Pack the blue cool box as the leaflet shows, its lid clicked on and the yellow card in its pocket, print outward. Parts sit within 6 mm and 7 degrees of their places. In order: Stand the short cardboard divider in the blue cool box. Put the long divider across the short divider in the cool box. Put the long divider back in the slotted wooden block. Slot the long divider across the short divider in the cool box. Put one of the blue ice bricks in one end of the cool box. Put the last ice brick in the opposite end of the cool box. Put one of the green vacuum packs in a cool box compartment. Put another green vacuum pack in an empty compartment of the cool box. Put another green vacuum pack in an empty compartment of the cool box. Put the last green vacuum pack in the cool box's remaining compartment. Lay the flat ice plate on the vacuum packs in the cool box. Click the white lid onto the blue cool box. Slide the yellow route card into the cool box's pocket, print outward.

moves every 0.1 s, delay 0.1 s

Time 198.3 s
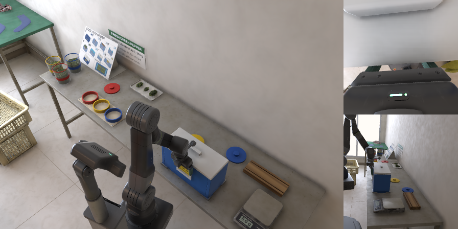C545 R513829480510599511574500432108e471691444

hold
hold
R499496499
R498490498
R497482497
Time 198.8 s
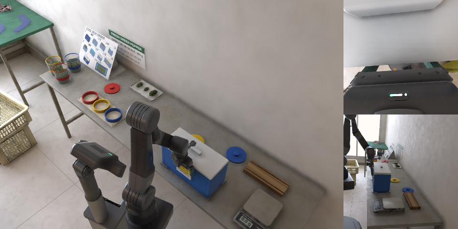C545 R513828480510599511574500432110e471691443

R496474496
R497468496499500501500
R498462498498500502500
R500459501498500502500
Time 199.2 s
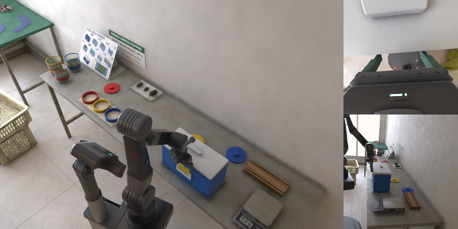C545 R512817479509599510574500432110e464689431

R501459501498500502500
R501465501
R501475501499500501500
R501486501
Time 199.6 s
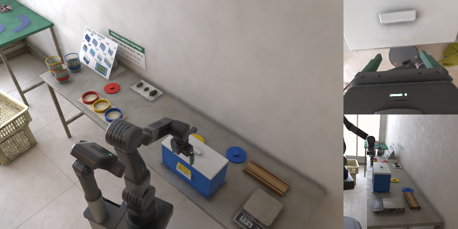C545 R512800479507599508574500432110e456689418

hold
R500499500499500500500
R500500500
hold
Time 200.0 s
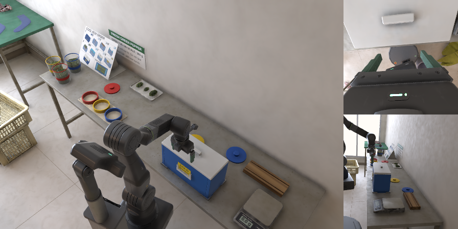C545 R512796479506600507574500432110e456689417

hold
hold
hold
hold
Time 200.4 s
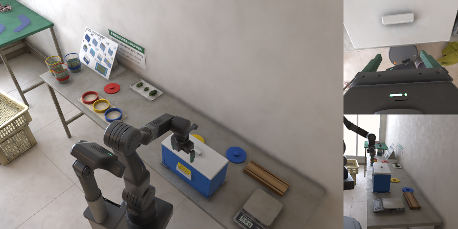C545 R512796479506600506574500432110e456689417

hold
hold
hold
hold
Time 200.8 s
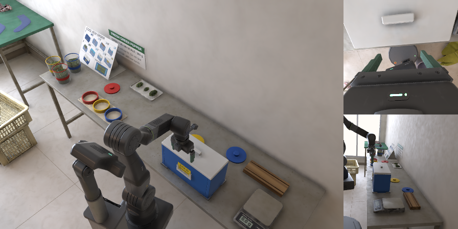C545 R512796479506600506574500432110e456689417

done
